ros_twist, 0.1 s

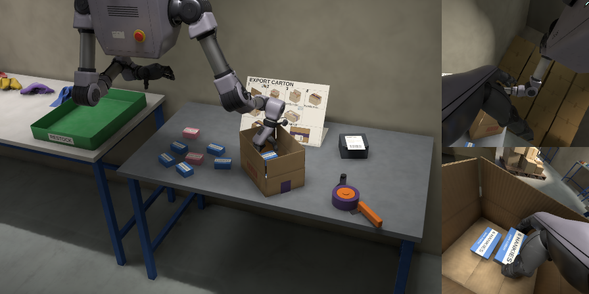R 149 -454 880, -3 -25 -97, -68 71 -17, 71, tips 15 5 124, 25 91 125, 5 91 125, -12 43 56, -28 40 51. L 111 15 1224, -75 -64 -18, -53 74 -42, 96, tips 15 12 123, 26 -104 125, 5 -107 125, -16 -107 121, -40 -102 103. Base. Camera -1523 -926 2043, 78 32 -54, 34 -94 -7

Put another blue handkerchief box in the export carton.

right_twist: {linear: {x: -0.023, y: -0.031, z: -0.134}, angular: {x: 0.00, y: 0.00, z: 0.00}}
right_gripper: {position: 0.056}
right_thumb: {thumb_x: 0.000, thumb_y: 0.000, thumb_z: 0.000}
right_index: {index_x: 0.000, index_y: 0.000, index_z: 0.000}
right_middle: {middle_x: 0.000, middle_y: 0.000, middle_z: 0.000}
right_ring: {ring_x: 0.000, ring_y: 0.000, ring_z: 0.000}
right_little: {little_x: 0.000, little_y: 0.000, little_z: 0.000}
left_twist: {linear: {x: 0.000, y: 0.000, z: 0.000}, angular: {x: 0.00, y: 0.00, z: 0.00}}
left_gripper: {position: 0.096}
left_thumb: {thumb_x: 0.000, thumb_y: 0.000, thumb_z: 0.000}
left_index: {index_x: 0.000, index_y: 0.000, index_z: 0.000}
left_middle: {middle_x: 0.000, middle_y: 0.000, middle_z: 0.000}
left_ring: {ring_x: 0.000, ring_y: 0.000, ring_z: 0.000}
left_little: {little_x: 0.000, little_y: 0.000, little_z: 0.000}
cmd_vel: {linear: {x: 0.000, y: 0.000}, angular: {z: 0.00}}
